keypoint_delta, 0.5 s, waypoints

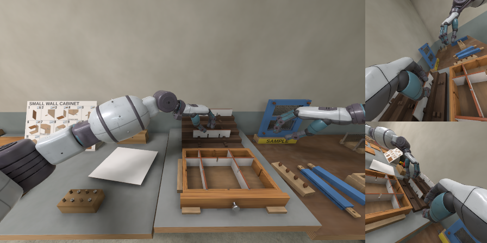R 424 272 423, -25 93 26, -63 -37 69, 20, tips 22 52 151, 30 96 155, 6 90 155. L 112 306 535, 35 92 15, -84 38 -40, 20, tips 22 -52 152, 30 -96 155, 6 -90 154. Camera 448, 0 44 90, 100 0 0

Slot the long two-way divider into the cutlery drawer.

R500500500498498503503502497t500500500i500500500 L561466599481499532447502557t500499499i500500501m500500500
